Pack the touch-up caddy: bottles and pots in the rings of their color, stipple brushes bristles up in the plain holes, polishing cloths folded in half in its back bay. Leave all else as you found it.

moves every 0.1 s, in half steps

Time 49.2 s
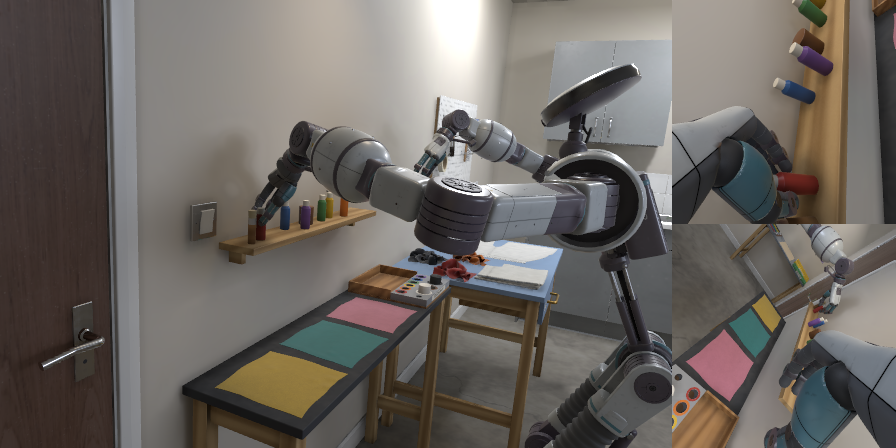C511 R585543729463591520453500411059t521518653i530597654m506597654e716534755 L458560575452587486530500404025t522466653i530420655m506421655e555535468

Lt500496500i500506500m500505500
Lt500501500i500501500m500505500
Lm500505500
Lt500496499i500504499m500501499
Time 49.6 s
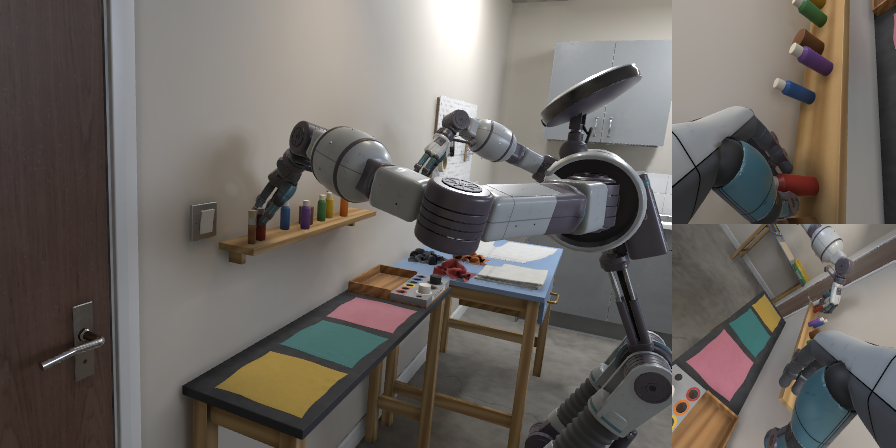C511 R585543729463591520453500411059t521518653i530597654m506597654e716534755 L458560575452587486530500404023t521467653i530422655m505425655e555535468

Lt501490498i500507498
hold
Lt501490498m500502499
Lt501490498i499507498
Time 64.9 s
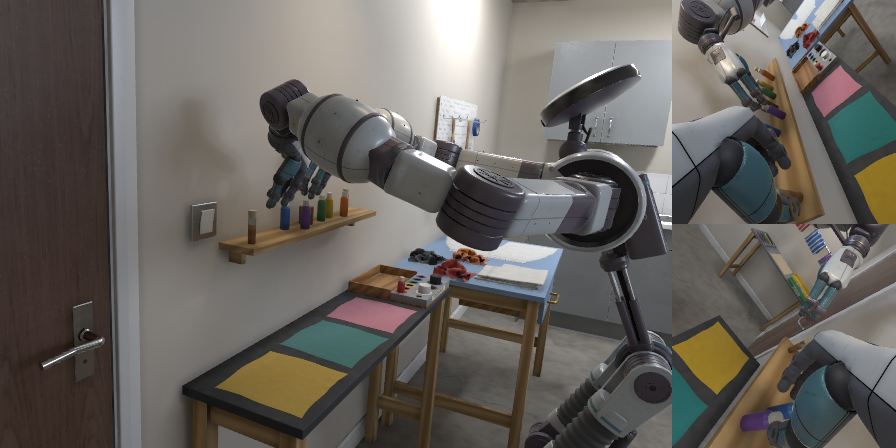C511 R487547616468594512464500407041t522527653i530588655m506588654e597524701 L470544548465593511470500405038t521472654i530413655m506413655e563530459

R483506510
hold
R497502502
hold
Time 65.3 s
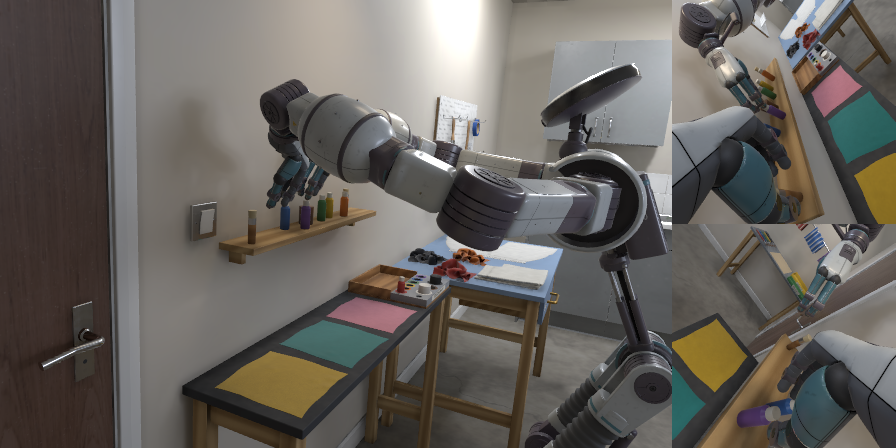C511 R486547617468594512464500407041t522527653i530588655m506588654e596524700 L470544548465593511470500405038t521472654i530413655m506413655e563530459

hold
R500508500
R497516500
R496526501
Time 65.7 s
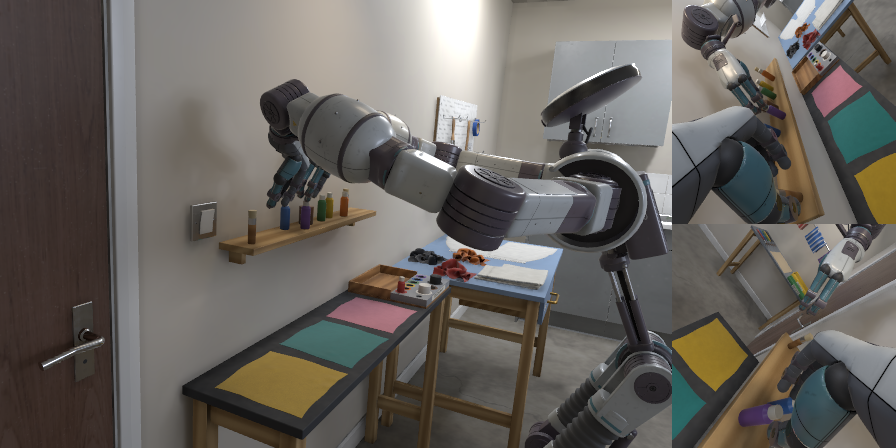C511 R486549617468594512464500407041t522527653i530588655m506588654e596525700 L470544548465593511470500405038t521472654i530413655m506413655e563530459

R494530502
R494532502
R494530502
R496528501
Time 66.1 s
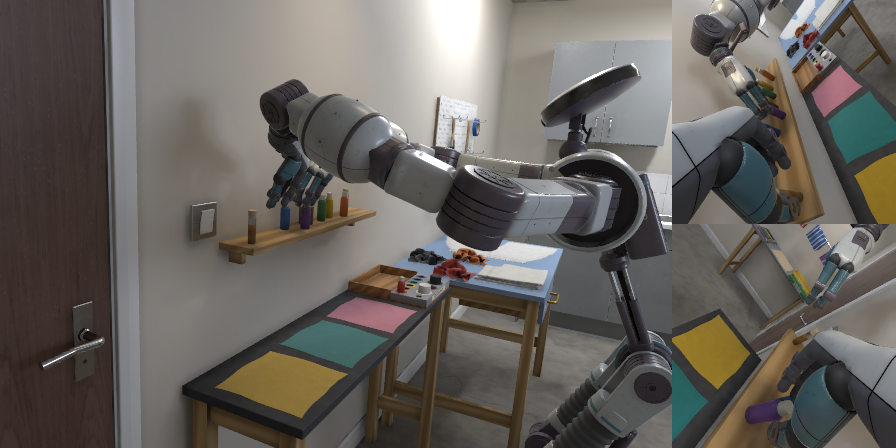C511 R484556617468594512464500407041t522527653i530588655m506588654e596529700 L470544548465593511470500405038t521472654i530413655m506413655e563530459

R497526500
R498522501e498506501
R498518501e502502503
R498510501
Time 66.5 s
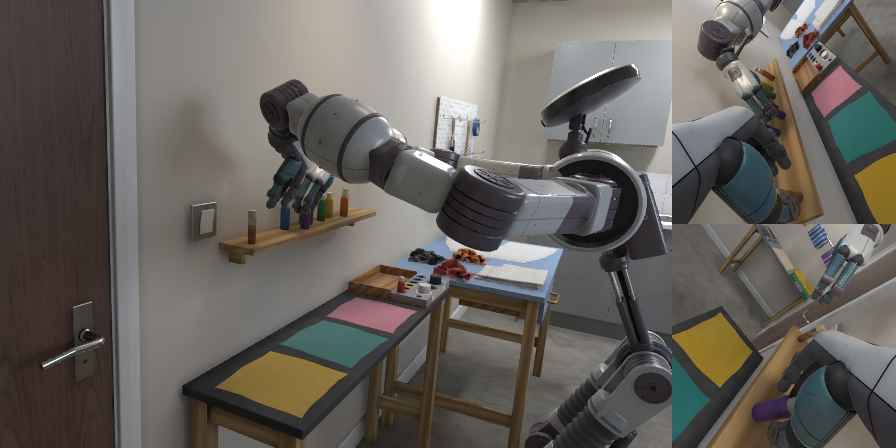C511 R484560617468594512464500407041t522527653i530588655m506588654e596531701 L470544548465593511470500405038t521472654i530413655m506413655e563530459

hold
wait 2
Rt500501500i500498500m500499500
R499500498t500504500i500495500m500495500
Ri500495500
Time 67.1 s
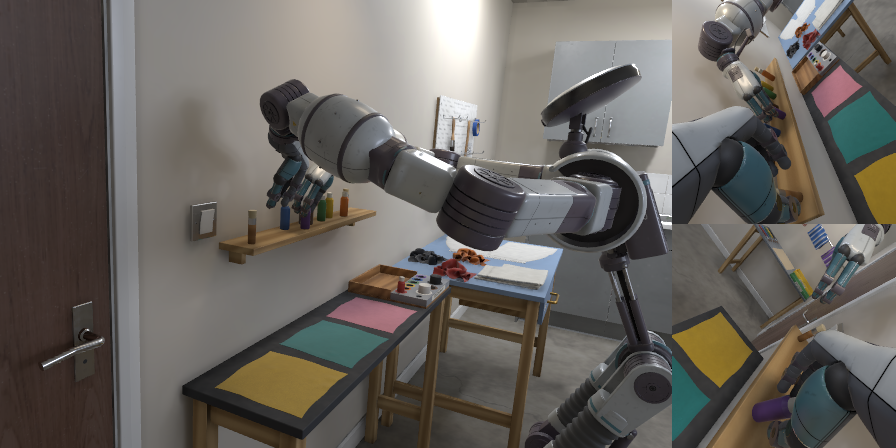C511 R484560617468594512464500407038t522528653i530586655m506587654e596531700 L470544548465593511470500405038t521472654i530413655m506413655e563530459

Rt500504500i500495500m500495500
Rt500503500i500495500m500495500
Rt500503500i500495500m500495500
Rt500503500i500494500m500495500
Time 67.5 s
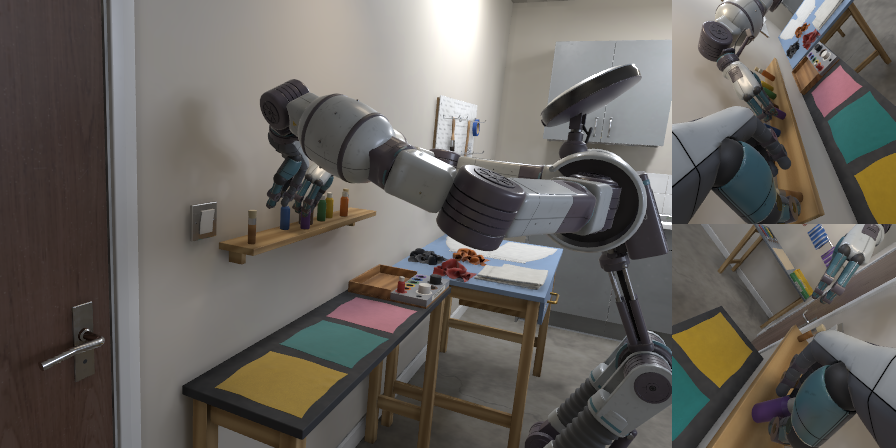C511 R484560617468594512464500407027t522533653i530580655m506580654e596531700 L470544548465593511470500405038t521472654i530413655m506413655e563530459

Rt500504500i500494500m500495500
Ri500497500m500495500
Rt500499500i500500499m500495500
Rm500495500
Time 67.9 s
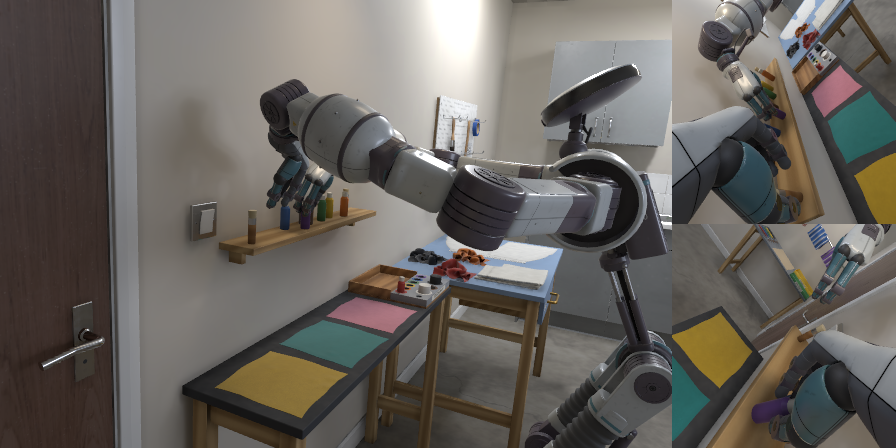C511 R484560617468594512464500407022t522533653i530577655m506575655e596531700 L470544548465593511470500405038t521472654i530413655m506413655e563530459

Rt500505499i500495499m500500499
Rt500511498i500492499m500500499
Rt500508498i500495499m500501499
Rt501508499i500495499m500499500
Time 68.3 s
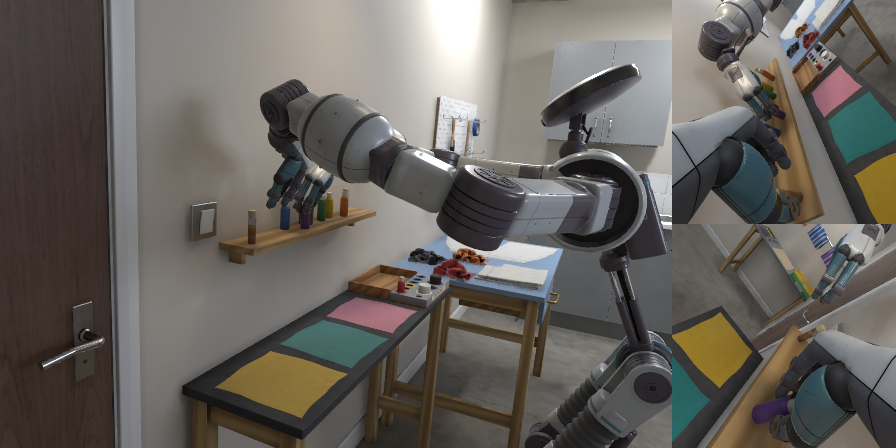C511 R484560617468594512464500407021t521534653i530576655m506575654e596531700 L470544548465593511470500405038t521472654i530413655m506413655e563530459

Rt501508498i500494498m500498499
Rt501509498i499493498m500497499
R502494499
R504484499t502509498
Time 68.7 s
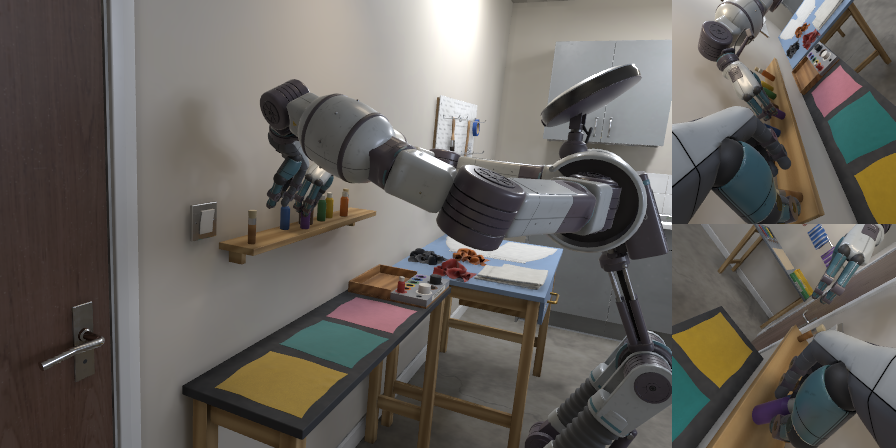C511 R484560617468594512464500407020t521535653i530576655m505575654e596531700 L470544548465593511470500405038t521472654i530413655m506413655e563530459

R510470497
R515464497t502510498i500492498
R527470500500502500500
R541482505499504498500
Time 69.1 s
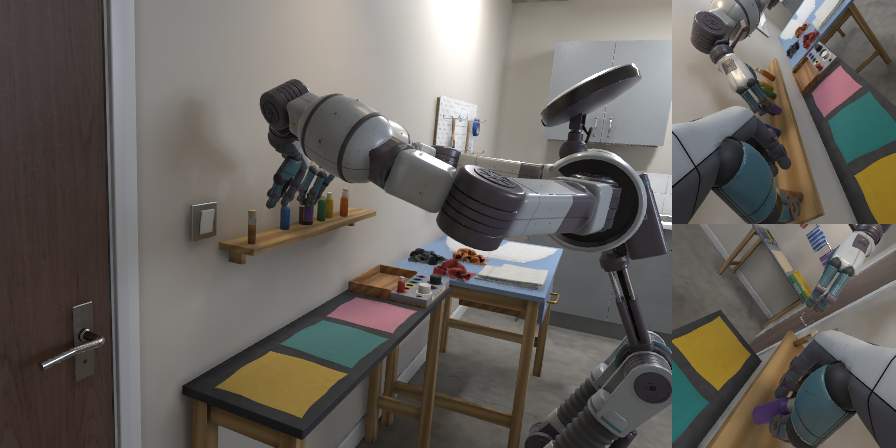C511 R487554616468594512464500407020t521535653i530576655m505575654e597528702 L470544548465593511470500405038t521472654i530413655m506413655e563530459

R556492509499506498500
R567496511500508500500t502512497i500491497e535486549
R579500518500510500500e543486557
R589504522499512498500e552490563
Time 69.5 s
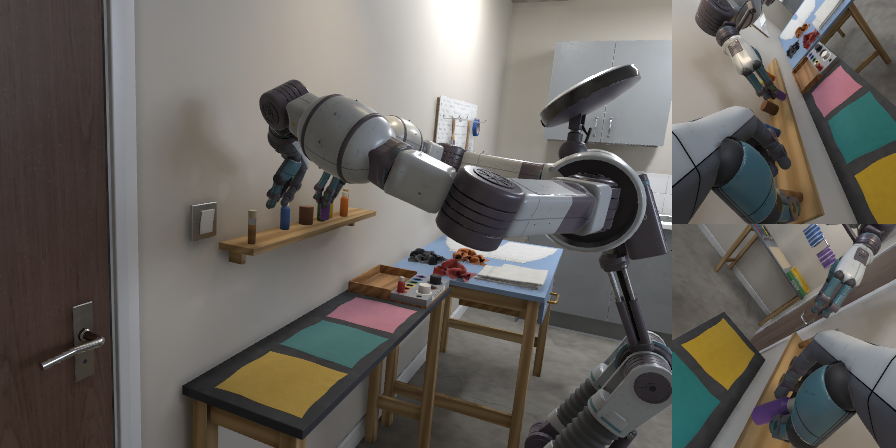C511 R500553619468594514459500409020t521535653i530575655m505575654e605526712 L470544548465593511470500405038t521472654i530413655m506413655e563530459

R590510534499514498500m501497499
R584514546499514498500
R575522560500516497500
R564526570500516497500e566510561
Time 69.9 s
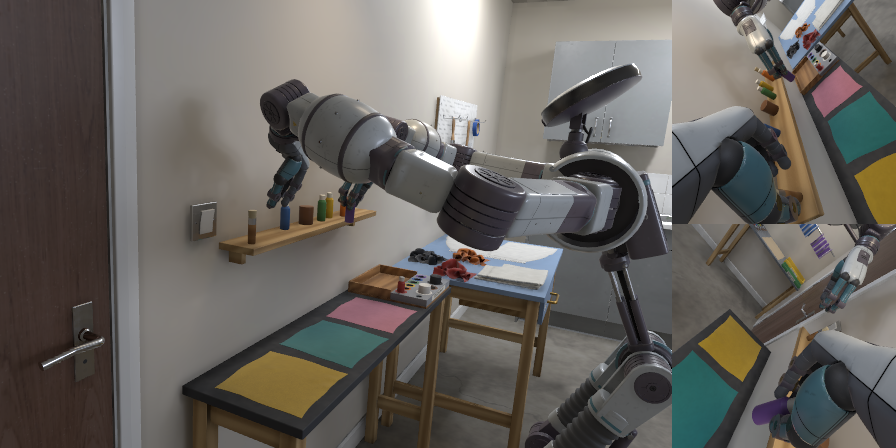C511 R518556628470594517449499414020t521535653i530575655m506575654e618526725 L470544548465593511470500405038t521472654i530413655m506413655e563530459

R555530577499516498500e569512559
R550534580499516498500e573516558
R546534582500516500500e574516553
R548534581502516499500e574516548
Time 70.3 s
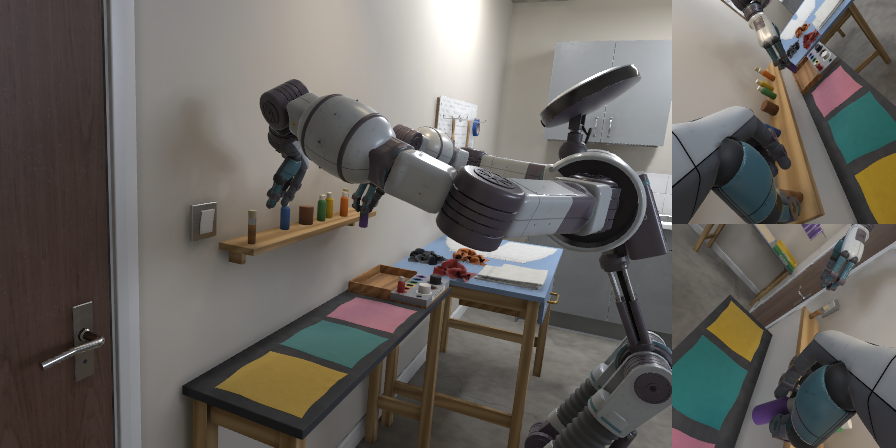C511 R529562644472594520440499420020t521535653i530575655m506575654e633530738 L470544548465593511470500405038t521472654i530413655m506413655e563530459

R548534581500516497500e577516546
R546534582499516498500e580518544
R545532584500516500500e583518541
R548534584500516500500e586518537
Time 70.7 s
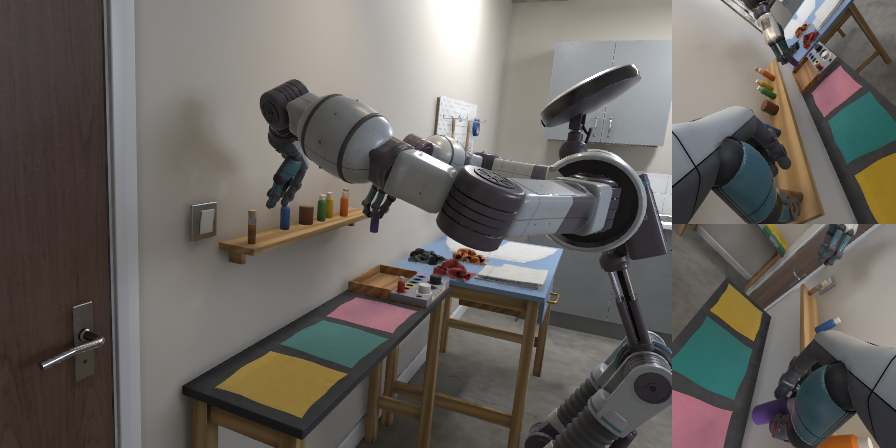C511 R539570661475594523431499428020t521535653i530575655m506575654e650534747 L470544548465593511470500405038t521472654i530413655m506413655e563530459

R548532581500516500500e585514533
R548534581499516498500
R546534582500516497500
R546532582502516499500
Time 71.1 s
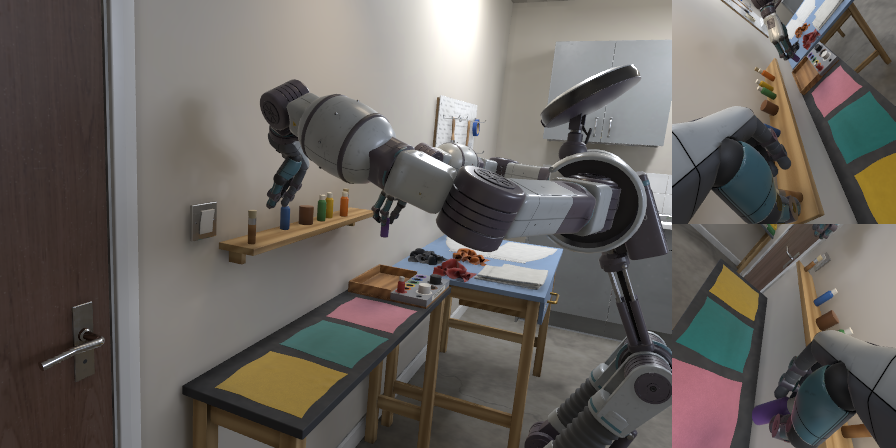C511 R549576678478594525423499436020t521535653i530575655m506575654e668537753 L470544548465593511470500405038t521472654i530413655m506413655e563530459

R546534582500516500500e589510518
R548534581500516500500e589508515
R548532584500516500500e586506510
R548536581502516499500e585508508
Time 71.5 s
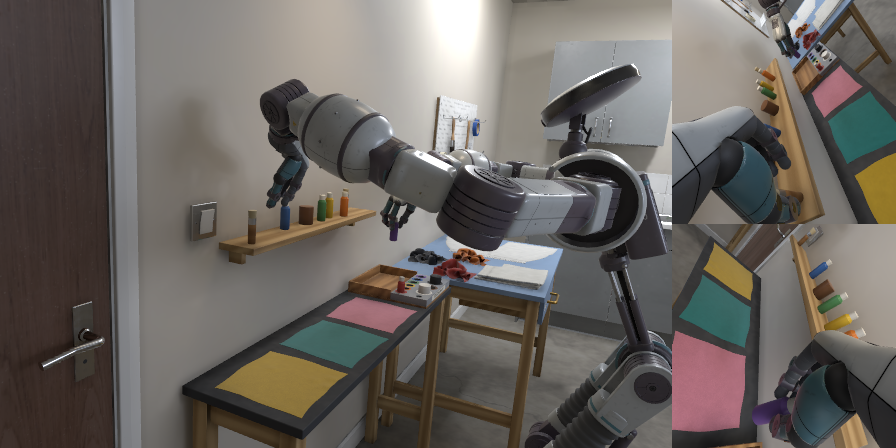C511 R560584695481594528416499445020t521535653i530575655m506575654e687539756 L470544548465593511470500405038t521472654i530413655m506413655e563530459

R546532582502516499500e585506506
R546532582500516500500e584504501
R546534582500518500500e583504500
R546534582500518500500e578502496
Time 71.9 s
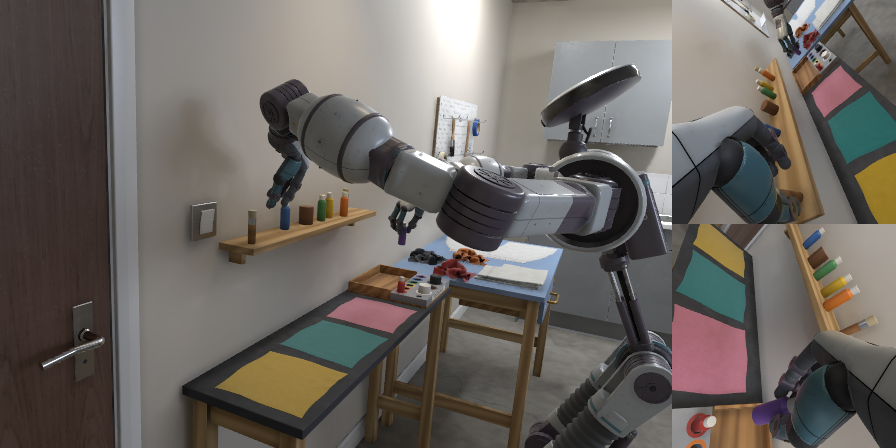C511 R570590713484594530410499456020t521535653i530575655m506574654e704540756 L470544548465593511470500405038t521472654i530413655m506413655e563530459

R546534582500516500500t503512498i499490497
R548532584500516500500
R548534581500516500500
R546534582502516499500
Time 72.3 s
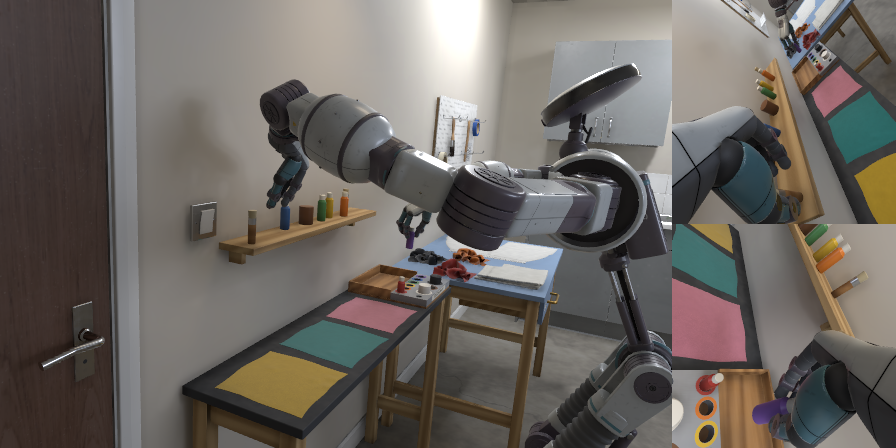C511 R580597730487594531406498467020t522535654i530576655m506574654e720541754 L470544548465593511470500405038t521472654i530413655m506413655e563530459

R546534582502516499500
R546532582500516500500
R544532579500516500500
R542532576500516500500
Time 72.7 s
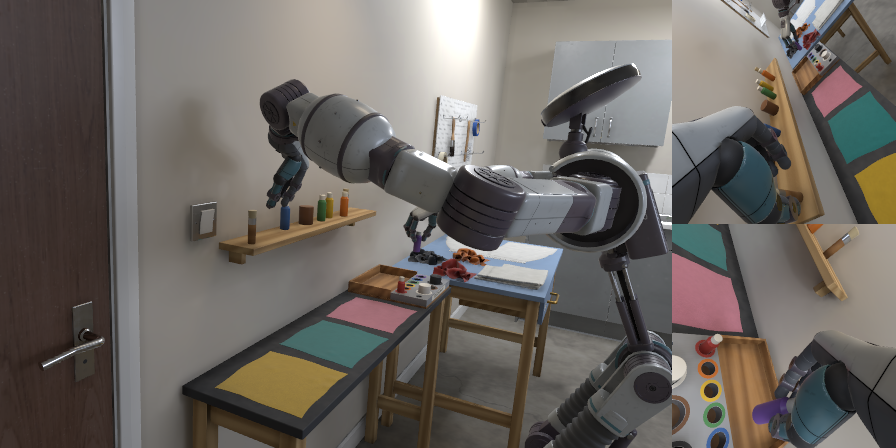C511 R590604747491594532403499477020t522535654i530576655m506574654e731540751 L470544548465593511470500405038t521472654i530413655m506413655e563530459

R539540568500514500500
R536546560500512500500
R528556546500508500500
R518560532500506500500
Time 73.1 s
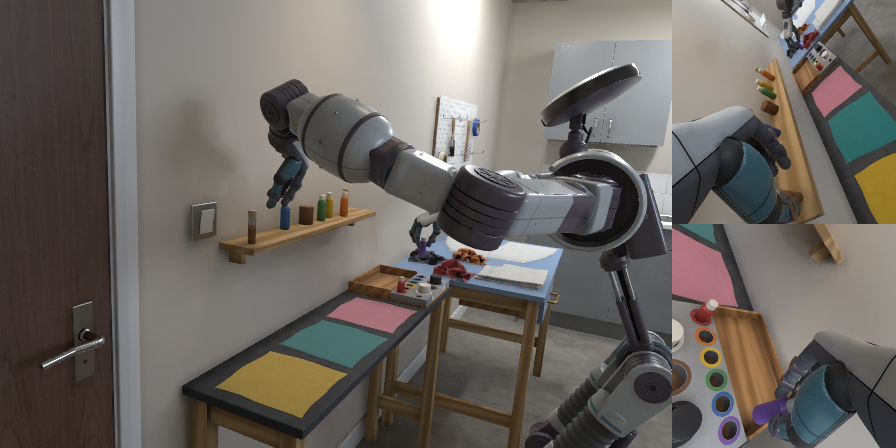C511 R597614759494594533401498486020t522535654i530576655m506574654e738540749 L470544548465593511470500405038t521472654i530413655m506413655e563530459

R509562516
R502558506
R500554500
R500548497
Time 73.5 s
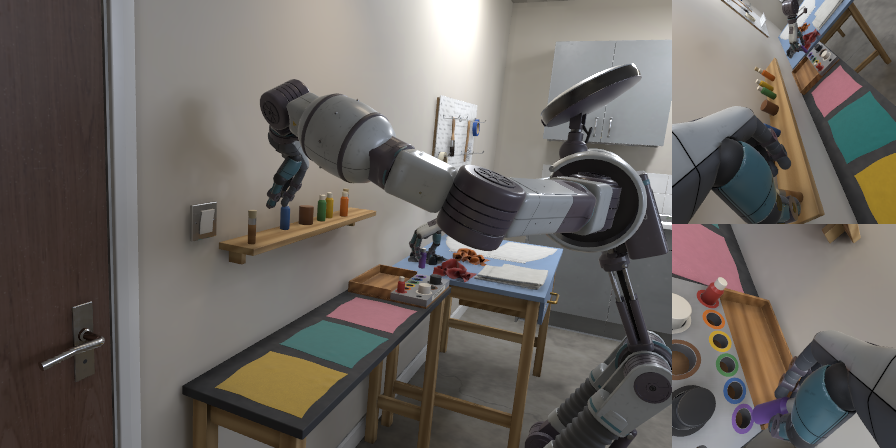C511 R598626761494594533401499487020t522535654i530576655m506574654e736542750 L470544548465593511470500405038t521472654i530413655m506413655e563530459

R500534500
R500522500
R500510500
Rt502512497m500498500
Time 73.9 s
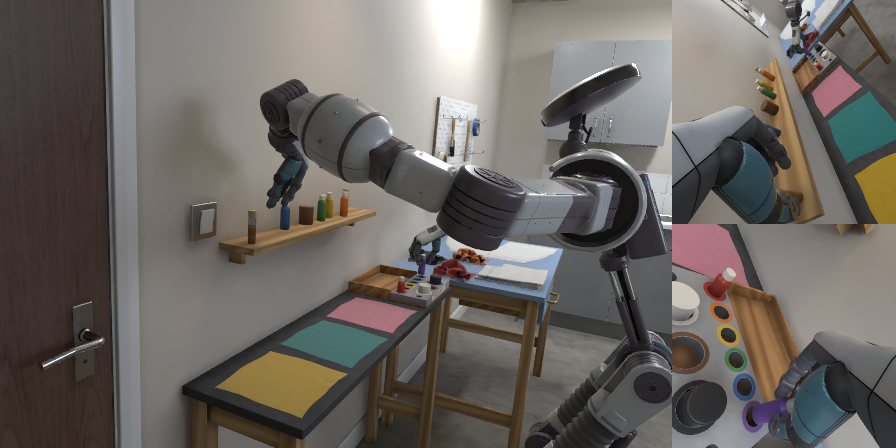C511 R599632761494594533401499487020t522535654i530576655m506574654e735543750 L470544548465593511470500405038t521472654i530413655m506413655e563530459

hold
hold
R500504503499500498500
R501508504496500498500
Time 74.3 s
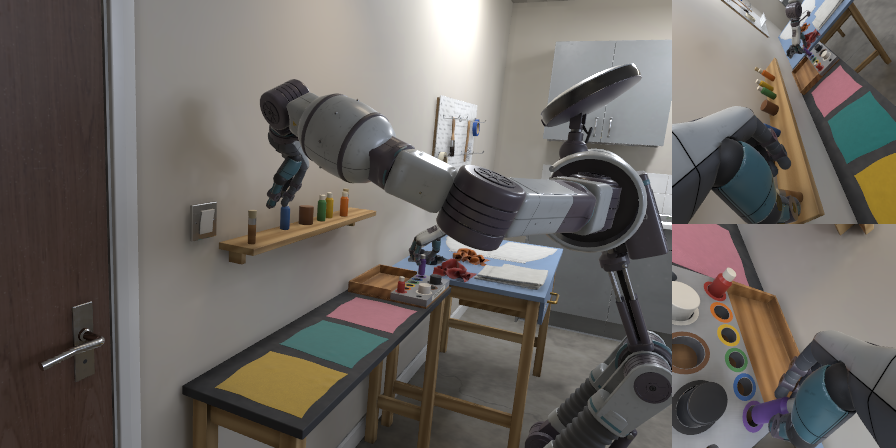C511 R599632761495594533401499487020t522535654i530576655m506574655e735543750 L470544548465593511470500405038t521472654i530413655m506413655e563530459

R500512503
R501512502497500500500
R500512500
R501510502
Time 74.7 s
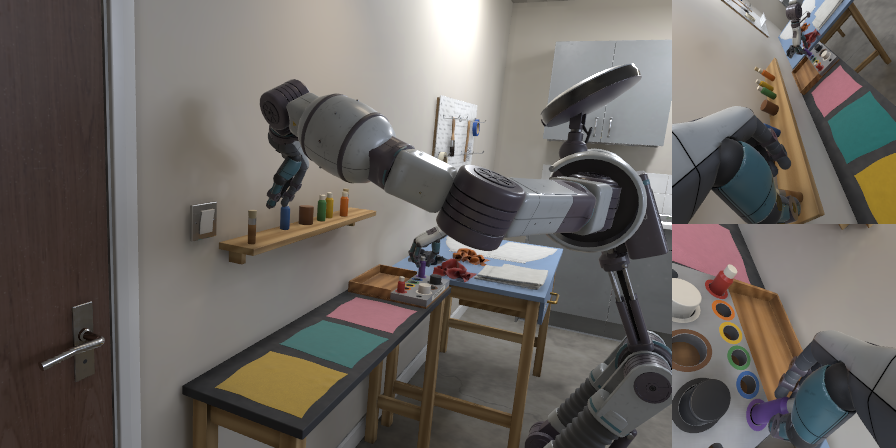C511 R599634762495595530401499487020t522535654i530576655m506574655e734544750 L470544548465593511470500405038t521472654i530413655m506413655e563530459

R500512500e497496502
R500516500
R500516500
R500518500
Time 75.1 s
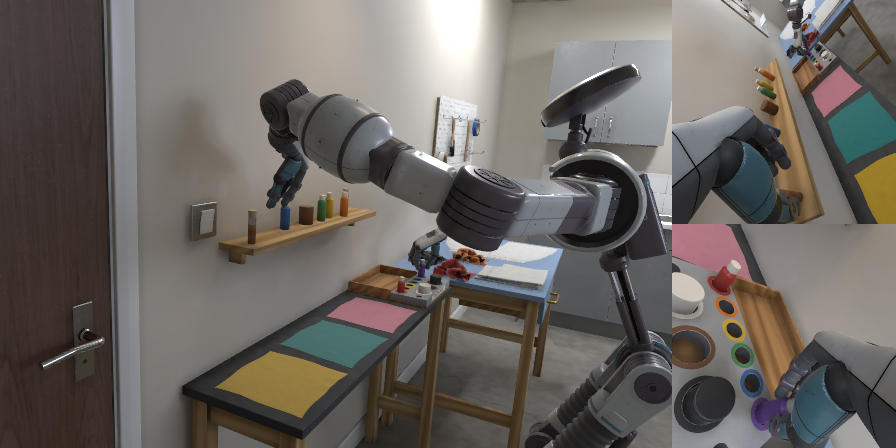C511 R599637762495595530401499487020t522535654i530576655m506574655e733544751 L470544548465593511470500405038t521472654i530413655m506413655e563530459

R500516500
R500516500
hold
hold
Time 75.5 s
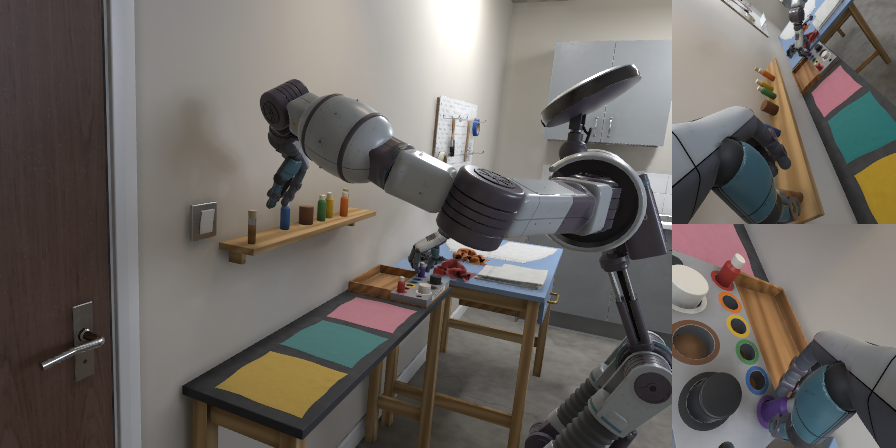C511 R599640762495595530401499487020t522535654i530576655m506574655e732545751 L470544548465593511470500405038t521472654i530413655m506413655e563530459

hold
Rt501509498i499492497m500499499
Rt500503499i500497499
Rt500499500i500501500m500501500
hold
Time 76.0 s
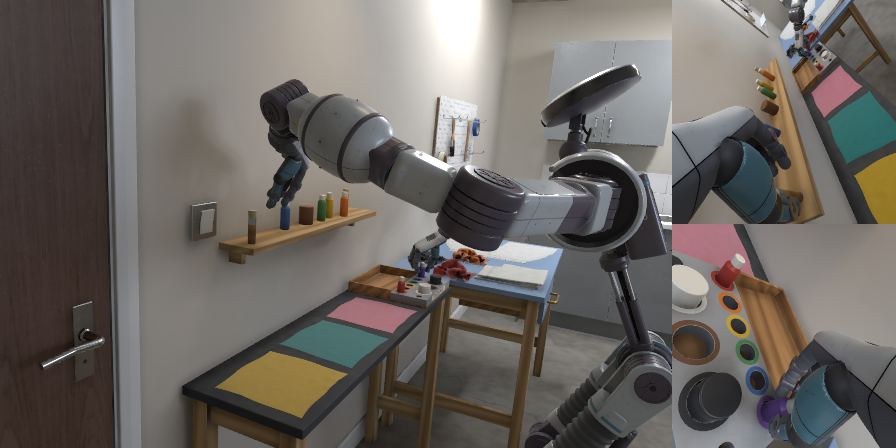C511 R599640762495595530401499487022t522534654i530576655m506575655e732545751 L470544548465593511470500405038t521472654i530413655m506413655e563530459

Ri500501500m500501500
Rt500499500i500501500m500502500
Rt500497500i500503500m500504500
Rt500493500i500509500m500509500
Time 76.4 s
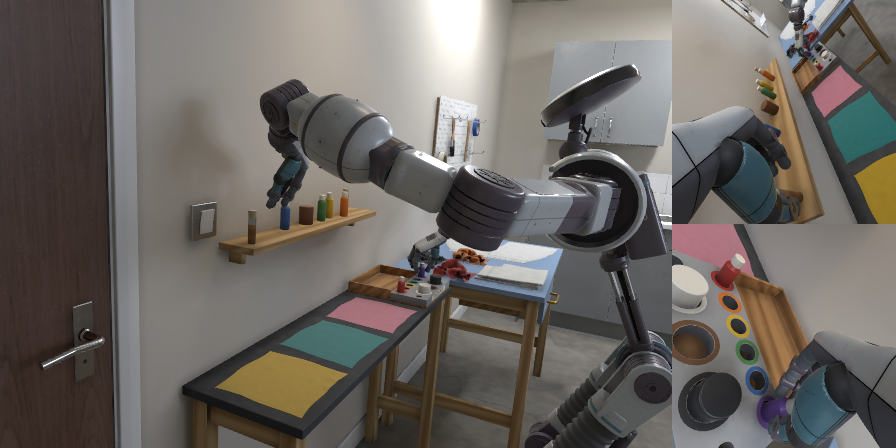C511 R599640762495595530401499487025t522532654i530578655m506577655e732545751 L470544548465593511470500405038t521472654i530413655m506413655e563530459

Rt500492500i500510500m500511500
Rt500495500
Rt500499500
Rt500502500
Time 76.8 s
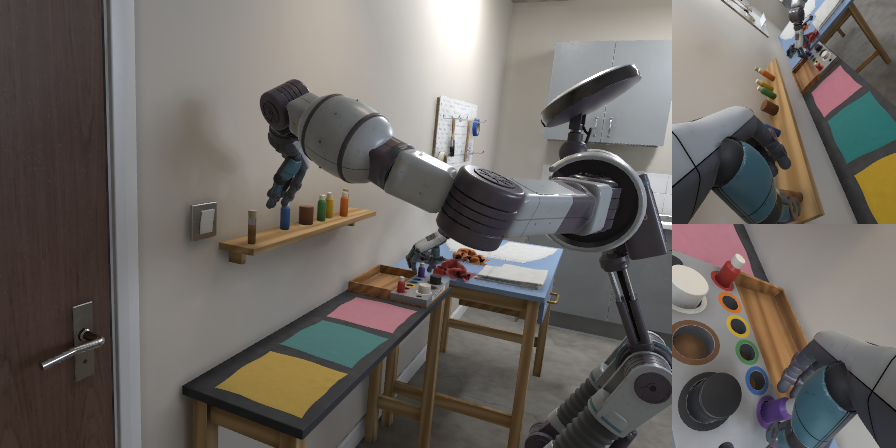C511 R599640762495595530401499487041t522527654i530588655m506588655e732545751 L470544548465593511470500405038t521472654i530413655m506413655e563530459

hold
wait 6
R500492500
R500482500
R500466500
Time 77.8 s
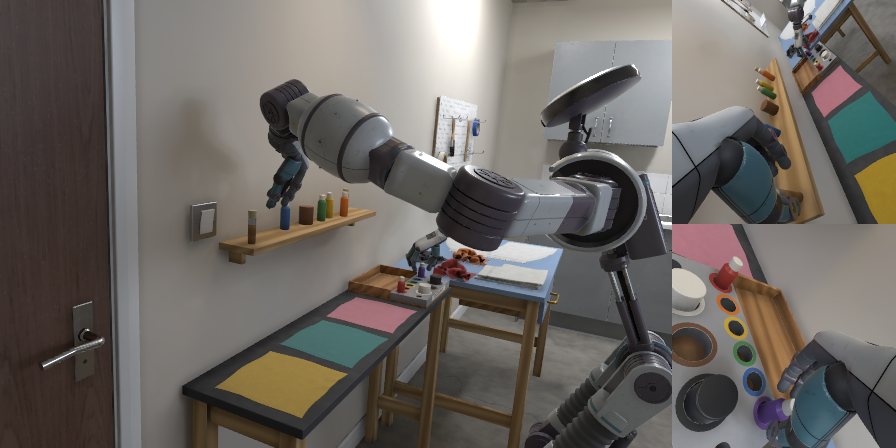C511 R599638762495595530401499487041t522527654i530588655m506588655e732544751 L470544548465593511470500405038t521472654i530413655m506413655e563530459

R502454499
R499444498
R495440493500498500500
R488440479500496500500
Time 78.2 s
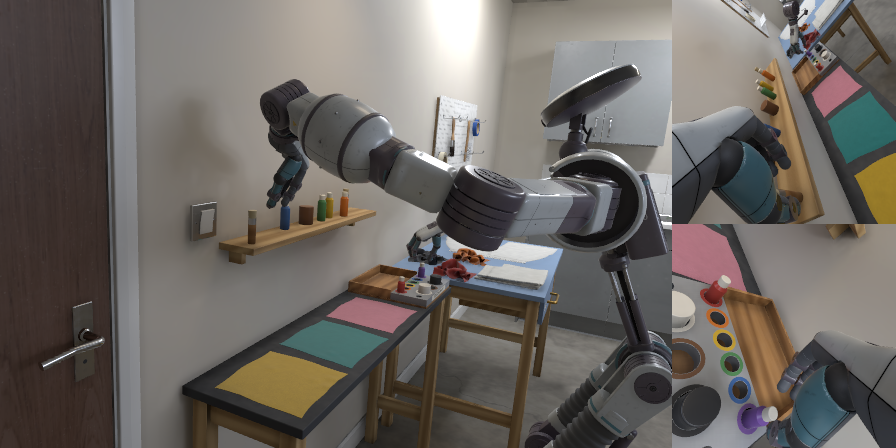C511 R598626761495595531401499486041t522527654i530588655m506588655e735542750 L470544548465593511470500405038t521472654i530413655m506413655e563530459

R483444466500494500500
R474452453500492500500
R467458440501488502500
R462460429501486502500
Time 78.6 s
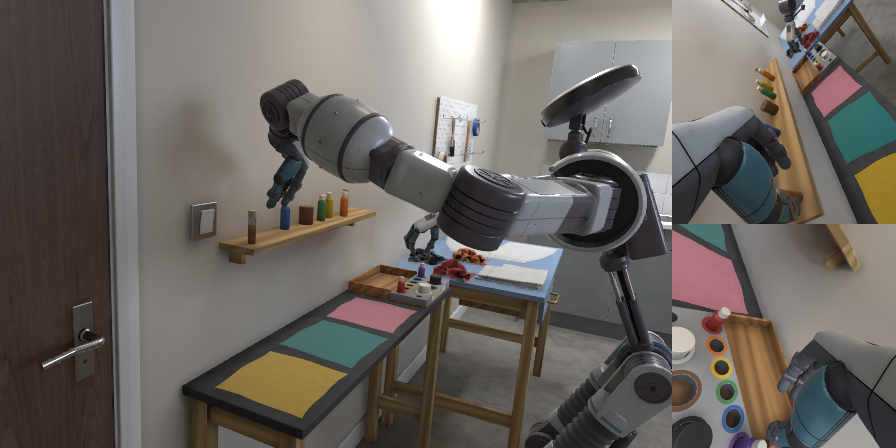C511 R592616750492595531402498479041t522527654i530588655m506588655e733541751 L470544548465593511470500405038t521472654i530413655m506413655e563530459

R460458423501486502500e461496511
R458456420502486499500e455498513
R455454416503484500500e449502512
R455454416501484502500e448506510
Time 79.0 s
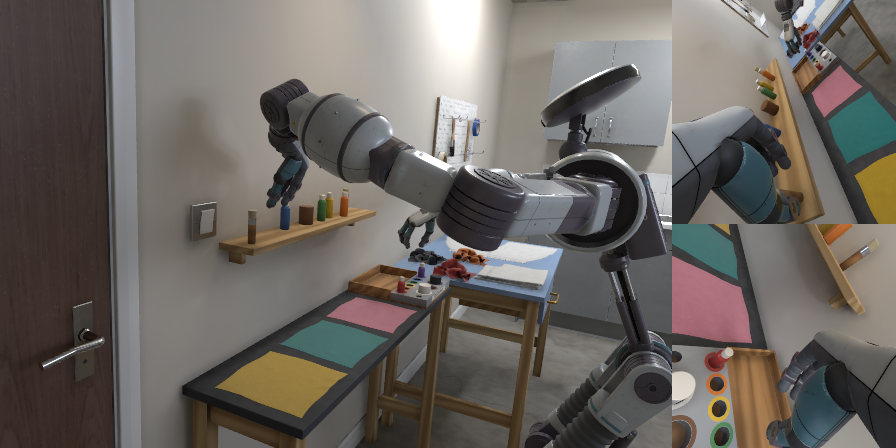C511 R583607734488594531405498469041t522527654i530588655m506588655e724542753 L470544548465593511470500405038t521472654i530413655m506413655e563530459

R456458418500484500500e444504511
R456456418500484500500e439498511
R456456418501484502500
R455454419501484502500
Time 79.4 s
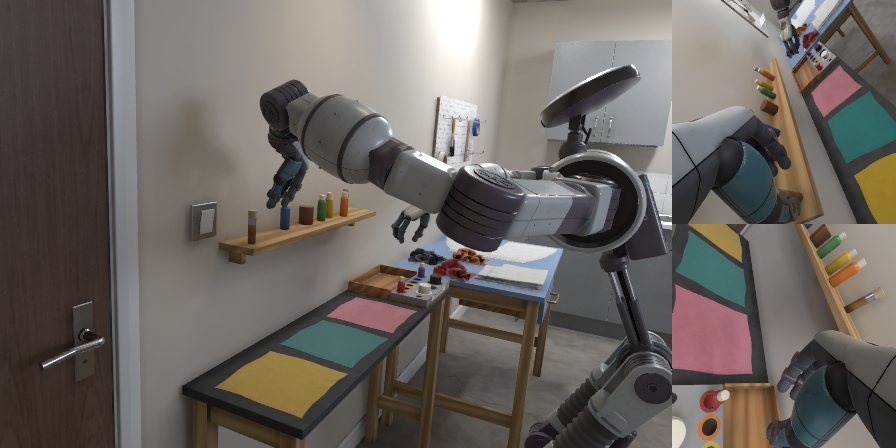C511 R574598717484594531409498459041t522527654i530588655m506588655e712542755 L470544548465593511470500405038t521472654i530413655m506413655e563530459

R456454421501484502500
R458456420501484502500
R456456418501484502500
R456456418501486502500e420488498
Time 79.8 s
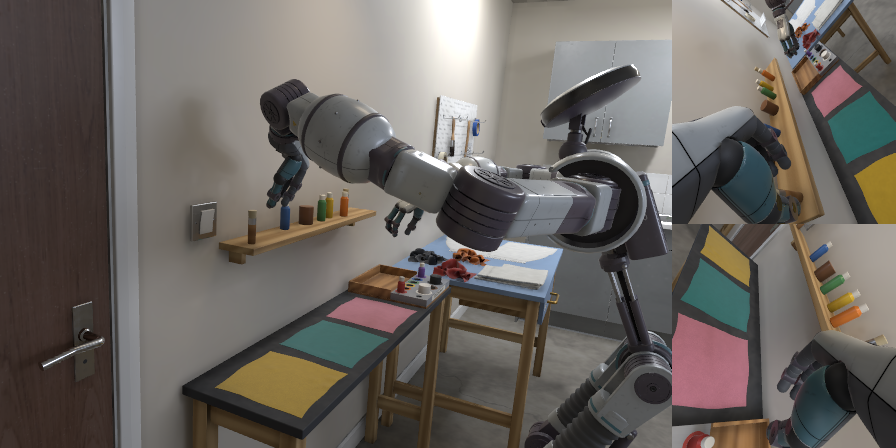C511 R564589700480593530414498449041t522528654i530588655m506588655e696542756 L470544548465593511470500405038t521472654i530413655m506413655e563530459

R456456418501486502500e418484495
R456454418501484502500e415482492
R456458418500484500500e414486490
R456454421501484502500e412484484
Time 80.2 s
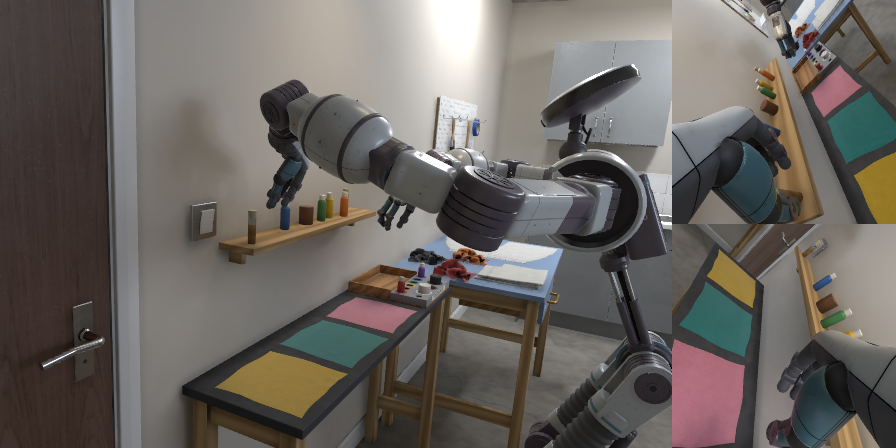C511 R555579683476593528420498440041t522528654i530588655m506588655e679538755 L470544548465593511470500405038t521472654i530413655m506413655e563530459

R458454420501484502500e416482482
R458456420501484502500e415480477
R456456418501484502500e411480472
R455456419501484502500e415478470
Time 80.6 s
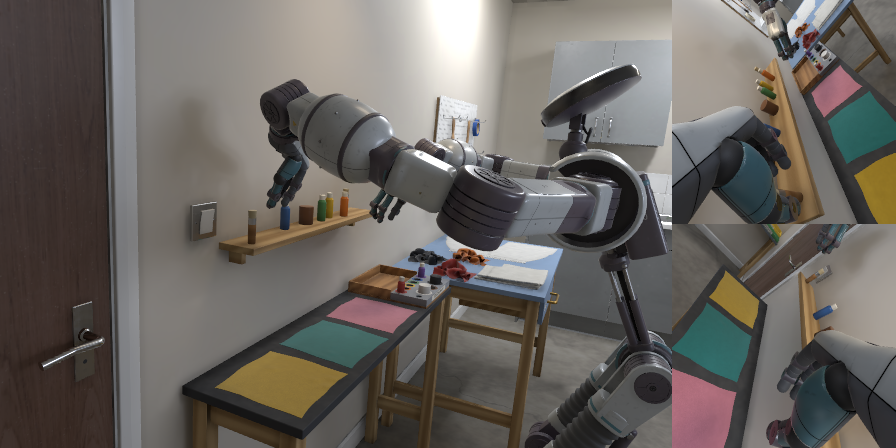C511 R545570666472592526428498431041t522528654i530588655m506588655e661534751 L470544548465593511470500405038t521472654i530413655m506413655e563530459

R456456418501486502500e418474468
R456454418502486503500 L500500500
R456456418501484502500
R456456421501484502500
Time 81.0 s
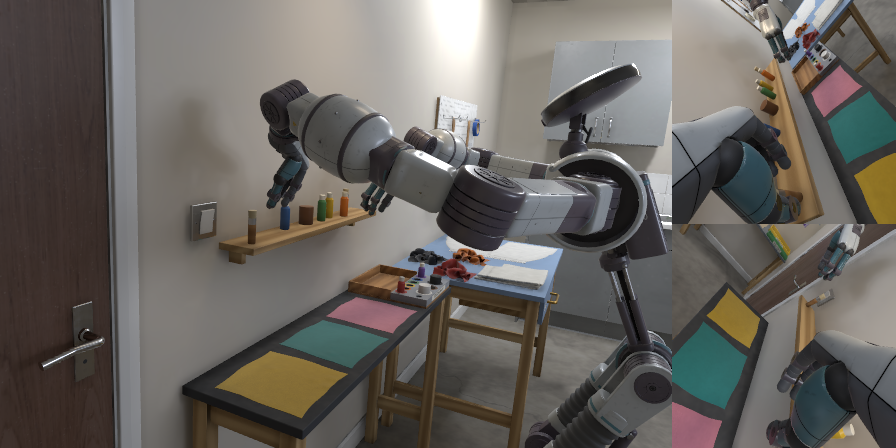C511 R536561649469592524436499423041t522528654i530588655m506588655e643529743 L470544548465593511470500405038t521472654i530413655m506413655e563530459

R456454421501484502500e426472455
R458456420501484502500e429468452
R455456419501484502500
R453460423502486503500
